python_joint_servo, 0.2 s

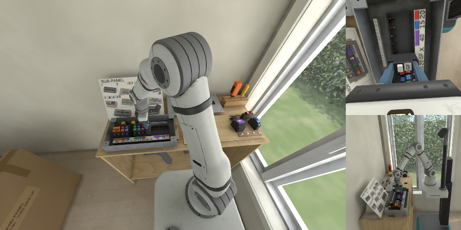R joints -35 23 114 0 43 -55, 444 268 115, -1 -1 -100, -100 0 1, 45. Torso joints 545. Base. Head -5 49. Camera 2 144 694, 65 -6 -76, -9 -100 0
arm.servo_j([-0.612, 0.410, 1.997, -0.004, 0.746, -0.957])
arm.gripper.move(0.045)
torso.move(0.545)
base.move(0.000, 0.000, 0.000)
head.move(-0.086, 0.856)

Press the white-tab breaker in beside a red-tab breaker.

arm.servo_j([-0.611, 0.411, 1.995, -0.005, 0.746, -0.956])
arm.gripper.move(0.033)
